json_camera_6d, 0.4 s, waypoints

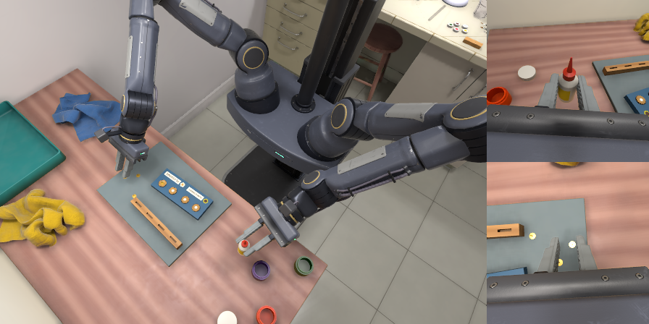R -359 24 870, -39 76 52, -75 -59 30, 24. L 4 200 700, -78 62 10, -53 -74 40, 26. Base. Camera 841, 5 -50 -86
{"right": {"position": [-0.359, 0.024, 0.870], "rotation": [-0.531, 0.274, -0.802, -0.752, -0.588, 0.298], "gripper": 0.024}, "left": {"position": [0.004, 0.200, 0.700], "rotation": [-0.325, -0.256, -0.910, -0.535, -0.744, 0.401], "gripper": 0.026}, "base": [0.000, 0.000, 0.000]}

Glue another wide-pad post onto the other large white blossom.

{"right": {"position": [-0.366, 0.025, 0.875], "rotation": [-0.532, 0.270, -0.802, -0.749, -0.591, 0.298], "gripper": 0.024}, "left": {"position": [0.004, 0.200, 0.700], "rotation": [-0.324, -0.257, -0.910, -0.535, -0.744, 0.400], "gripper": 0.023}, "base": [0.000, 0.000, 0.000]}
